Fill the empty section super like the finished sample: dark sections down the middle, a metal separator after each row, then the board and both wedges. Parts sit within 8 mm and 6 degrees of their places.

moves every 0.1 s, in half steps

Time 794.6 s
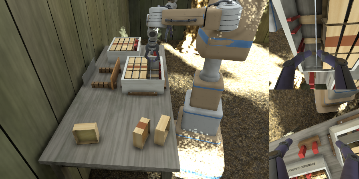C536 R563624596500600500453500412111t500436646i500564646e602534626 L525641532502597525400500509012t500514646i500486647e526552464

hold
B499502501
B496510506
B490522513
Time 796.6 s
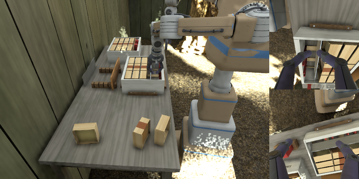C536 R557624559500600500463500407111t500436646i500564646e592534593 L526641491499597525400500498012t500514646i500486647e535552424

L503496471499492498500t500505500i500495500
L503496443496482497500t500517500i500483500
L503498418496474497500t500528500i500472500
L503498405494470497500t500535500i500464500
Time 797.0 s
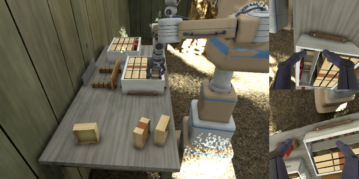C536 R557624559500600500463500407111t500436646i500564646e592534593 L526641481497597523401501486040t500530646i500473647e532552414

L503498398493468495500t500537500i500460500
L503498398493466495500t500528499i500469499
L503498398493466495500t500517499
L503498398493466495500t500508499e499494428
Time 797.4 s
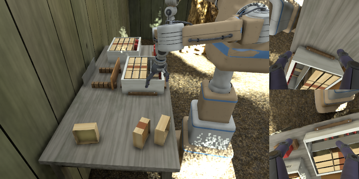C536 R557624559500600500463500407111t500436646i500564646e592534593 L527641456495599517409503459119t500568646i500433647e530553397

L504498395493466495500t500503500e504492427
L503498396493468495500i500499500e509494424
L503498396493466495500t500499500e513496424
L503498396492466493500e518494424
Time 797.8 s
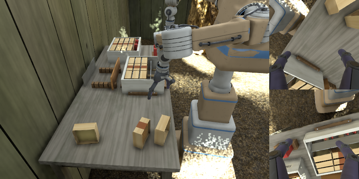C536 R557624559500600500463500407111t500436646i500564646e592534593 L527641436495599511420503439122t500570646i500431646e532551380

L503498398492466493500
L503498398493466495500
L503500396493466495500
L503498396493466495500
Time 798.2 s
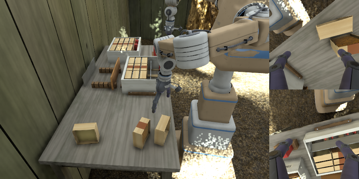C536 R557624559500600500463500407111t500436646i500564646e592534593 L527641412498600505441503419122t500569646i500431646e538550363

L503502401493468495500
L503508405494470497500
L503526435495478498500
L503542464496488497500
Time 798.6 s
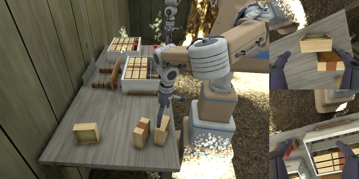C536 R557624559500600500463500407111t500436646i500564646e592534593 L528646394500600501458501409122t500569646i500431646e546552351

L501530486497496499500
hold
L503498501
hold
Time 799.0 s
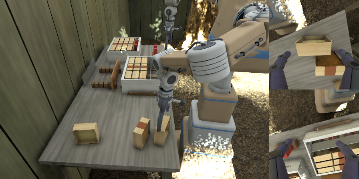C536 R557624559500600500463500407111t500436646i500564646e592534593 L527649393500600500459500409122t500569646i500431646e547554350

hold
hold
L501496502
L502496504
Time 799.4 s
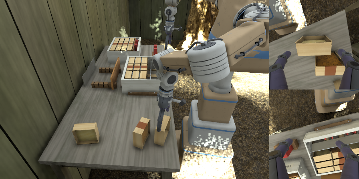C536 R557624559500600500463500407111t500436646i500564646e592534593 L527649394500600500459500409122t500569646i500431646e547554351

hold
hold
hold
L500520500500498500500e492506511
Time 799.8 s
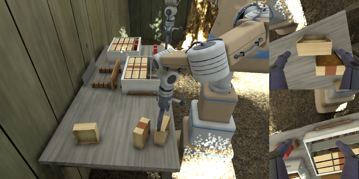C536 R557624559500600500463500407111t500436646i500564646e592534593 L527649394500600500459500409122t500569646i500431646e546554351

L500542500
L500546500
L503534501
L503518501
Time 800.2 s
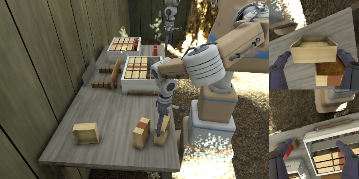C536 R557624559500600500463500407111t500436646i500564646e592534593 L527658394500600500459500409122t500569646i500431646e545558353

L503504501
hold
Lt500494500i500506500
Lt500488500i500512500
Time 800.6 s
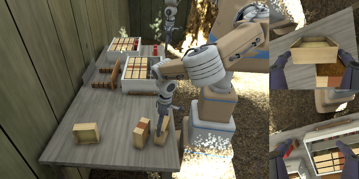C536 R557624559500600500463500407111t500436646i500564646e592534593 L527658394500600500459500409115t500566646i500434647e545558353

Lt500488500i500512500
Lt500491500i500510500
Lt500503501i500504501
Lt500498502i500513502
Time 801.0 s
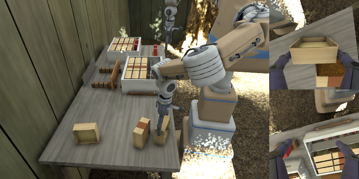C536 R557624559500600500463500407111t500436646i500564646e592534593 L527658394500600500459500409105t500561646i500439646e545558353

Lt500491502i500521502
Lt500486502i500520502
L502494499t500483501i500522500
L502468499t500483501
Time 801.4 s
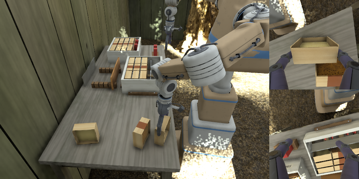C536 R557624559500600500463500407111t500436646i500564646e592534593 L527657394500600500459500409103t500561646i500442647e545558353

L502438499
L502412499t500485501i500523500
L501396502e503438489
L501386502e503420496
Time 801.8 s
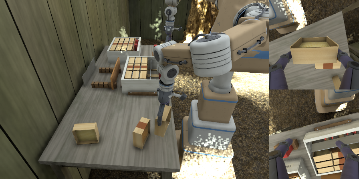C536 R557624559500600500463500407111t500436646i500564646e592534593 L527638394499600501459500409103t500561646i500442647e547549350

L502388499e506410499
L502408499e506428503
L503432501e506444503
L502462499
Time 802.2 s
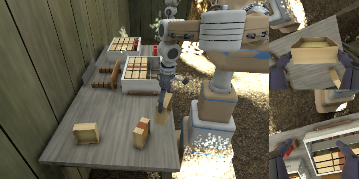C536 R557624559500600500463500407111t500436646i500564646e592534593 L527621394499600500459500409103t500561646i500442647e549533349

hold
hold
L503498501
hold
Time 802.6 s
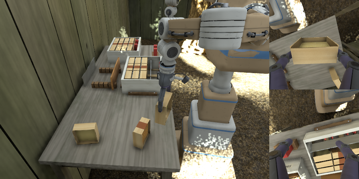C536 R557624559500600500463500407111t500436646i500564646e592534593 L527621394500600500459500409103t500561646i500442647e549532349

B501493498
B503481494
B504469491
B506457487
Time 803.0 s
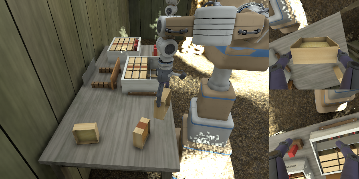C536 R560624569500600500461500408111t500436646i500564646e595534601 L526621405500600500458500409103t500561646i500442647e548532358

B507448484
B508442483
B508439482
B508437481
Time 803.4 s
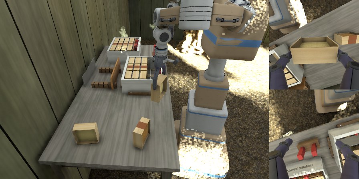C536 R568624598500600500456500410111t500436646i500564646e604534626 L526621436500600500453500412103t500561646i500442647e545532386

B508440482
B508447484
B506456487
B504466490
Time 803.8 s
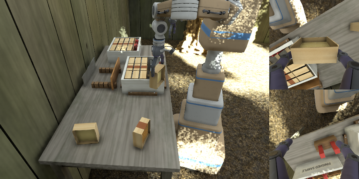C536 R576624624500600499452499412111t500436646i500564646e614534651 L527621463500600500449500414103t500561646i500442647e543532413

B503479493
hold
hold
L500498496502500499500
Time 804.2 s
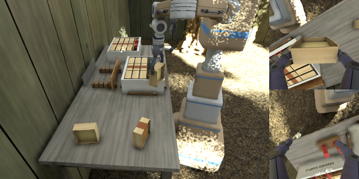C536 R577624626500600500452500412111t500436646i500564646e616534656 L527621466500600500448500414103t500561646i500442647e543533419

hold
hold
hold
hold
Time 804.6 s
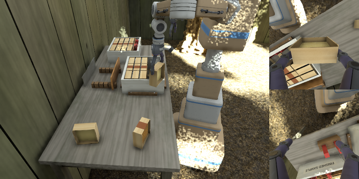C536 R577624627500600500451500413111t500436646i500564646e617534656 L527621467500600500448500414103t500561646i500442647e543532420

hold
L503498501
L503498521498492501500
L503496546498484501500
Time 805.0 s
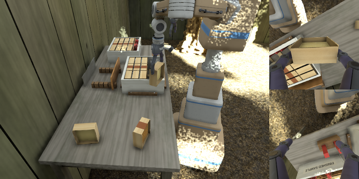C536 R577624626500600500452500413111t500436646i500564646e617534656 L527621468500600500450500413103t500561646i500442647e542532421

L503494572496478502500e465474578
L502494588496472502500e463472600
L502496595496468502500e467480607
L503496594496470502500e474492603
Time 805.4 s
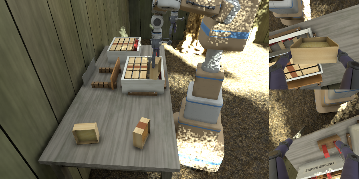C536 R577624627500600500452500413111t500436646i500564646e617534656 L526621486499600497468497405103t500561646i500442647e535527441

L503496589496470502500
L503496585496470502500
L502496567498476501500e497496579
L504496548500484500500e504490562
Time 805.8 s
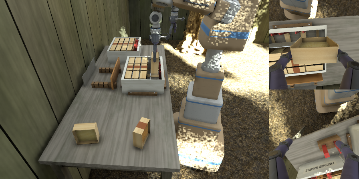C536 R577624627500600500452500413111t500436646i500564646e617534656 L527620505500600493490493401103t500561646i500442647e532527461

L501496522501492502500e505488529
Le501498511
hold
hold
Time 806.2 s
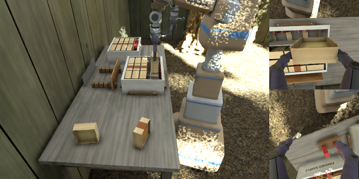C536 R577624627500600500452500413111t500436646i500564646e617534656 L526620507499600493493493401103t500561646i500442647e533525464

hold
hold
L503498496
L502498495
hold
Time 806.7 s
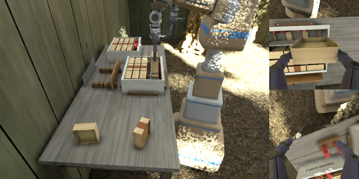C536 R577624627500600500452500413111t500436646i500564646e617534656 L526620507499600494492493401103t500561646i500442647e533525464

hold
hold
L507510496
L510520497499500498500
L512524498
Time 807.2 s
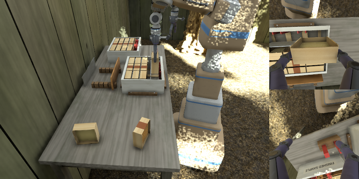C536 R577624627500600500452500413111t500436646i500564646e617534656 L527623507500600493492493401103t500561646i500442647e532527464

L511522499
L508532498
L504548498
L501568497
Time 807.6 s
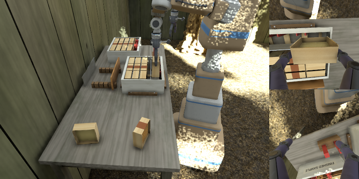C536 R577624627500600500452500413111t500436646i500564646e617534656 L528631507500600493492493401103t500561646i500442647e531533466

L501582497
L504588498e497558524
L501584497e501556522
L487564498
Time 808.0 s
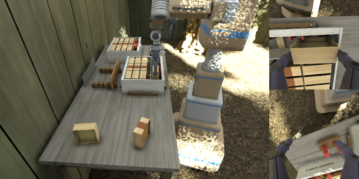C536 R577624627500600500452500413111t500436646i500564646e617534656 L528649507500600493492493401103t500561646i500442647e530545470

L475542500
L467520502
L468510499t500489501i500518501
L481502499t500496501i500506501
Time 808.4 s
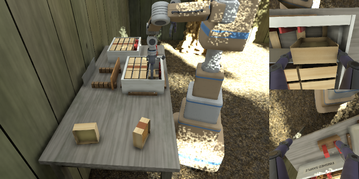C536 R577624627500600500452500413111t500436646i500564646e617534656 L522656507500600493492493401103t500561646i500442647e530550472

Lt500501500i500499500
Lt500503500i500497500
Lt500504500i500496500
Lt500503500
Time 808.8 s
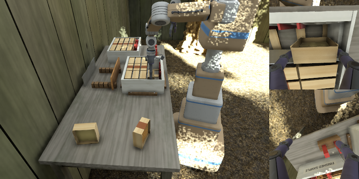C536 R577624627500600500452500413111t500436646i500564646e617534656 L521656507500600493492493401108t500564646i500439646e530550472

hold
Lt500499500i500499500
L502496499498500501500
L503488501483500502500
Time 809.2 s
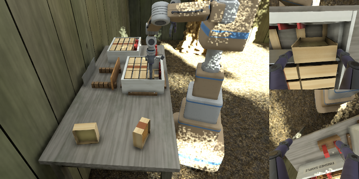C536 R577624627500600500452500413111t500436646i500564646e617534656 L521655507499600491492491401112t500565646i500437647e530550472

L503480501471500502500t500499500
L503484489479500503500
L503492476
L501498472
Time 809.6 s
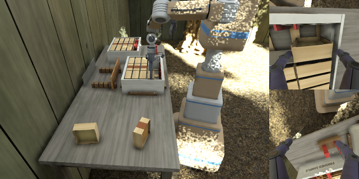C536 R577624627500600500451500413111t500436646i500564646e617534656 L521653505498598479492479403112t500564646i500436646e532549480

hold
L502498499
L503494510i500504501
L502472508511500499500i500504501
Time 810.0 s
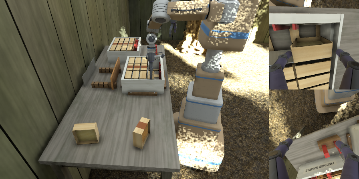C536 R577624627500600500452500413111t500436646i500564646e617534656 L521652505498598479492479402112t500564646i500436646e532549480

L501450502521500497500i500502500
L502442495526500497500i500501500
L501450493524500498500i500499500e494462435
L501468497515500499500i500499500e498476462
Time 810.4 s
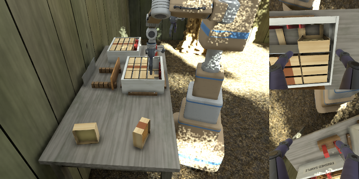C536 R577624626500600500452500413111t500436646i500564646e617534656 L521642505499600497492497400111t500564646i500437646e530541465

hold
hold
L502498499
hold
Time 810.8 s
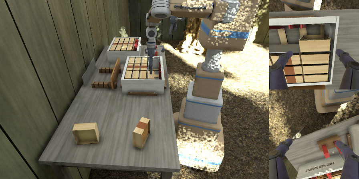C536 R577624627500600500452500413111t500436646i500564646e617534656 L521641506500600497492497400111t500564646i500436646e530540464

B501502506
B504507517
B507512529
B509516541
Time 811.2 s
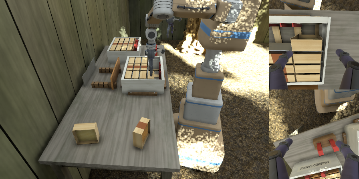C536 R568624621500600500457500410111t500436646i500564646e608534653 L519641496500600497499497400111t500564646i500436646e530540457

B511520551
B512524560
B514528568
B515530574
